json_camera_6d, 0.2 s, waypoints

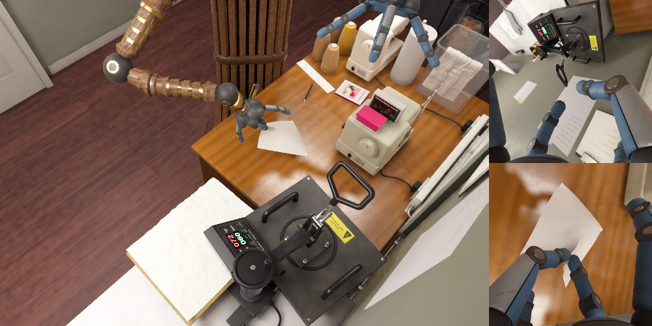R 83 -156 1540, 51 33 79, 26 82 -51, 0, tips 0 -14 179, 116 0 177, 2 4 181, -116 0 177. L 333 -278 929, -27 94 21, 25 -14 96, 32, tips 0 26 179, 146 0 157, 0 -26 179, -144 0 160. Camera 2146, 0 -52 -85
{"right": {"position": [0.083, -0.156, 1.540], "rotation": [0.817, -0.470, -0.334, 0.262, 0.819, -0.511], "gripper": 0.000, "thumb": [0.000, -0.014, 0.179], "index": [0.116, 0.000, 0.177], "middle": [0.002, 0.004, 0.181], "ring": [-0.116, 0.000, 0.177]}, "left": {"position": [0.333, -0.278, 0.929], "rotation": [-0.931, -0.309, 0.194, 0.247, -0.140, 0.959], "gripper": 0.032, "thumb": [0.000, 0.026, 0.179], "index": [0.146, 0.000, 0.157], "middle": [0.000, -0.026, 0.179], "ring": [-0.144, 0.000, 0.160]}}

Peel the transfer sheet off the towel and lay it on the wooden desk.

{"right": {"position": [0.072, -0.137, 1.565], "rotation": [0.866, -0.429, -0.257, 0.258, 0.823, -0.507], "gripper": 0.000, "thumb": [0.000, -0.006, 0.175], "index": [0.116, 0.000, 0.177], "middle": [0.000, -0.008, 0.175], "ring": [-0.117, 0.000, 0.176]}, "left": {"position": [0.333, -0.278, 0.929], "rotation": [-0.931, -0.309, 0.195, 0.248, -0.140, 0.959], "gripper": 0.033, "thumb": [0.000, 0.027, 0.179], "index": [0.146, 0.000, 0.158], "middle": [0.000, -0.026, 0.179], "ring": [-0.147, 0.000, 0.157]}}
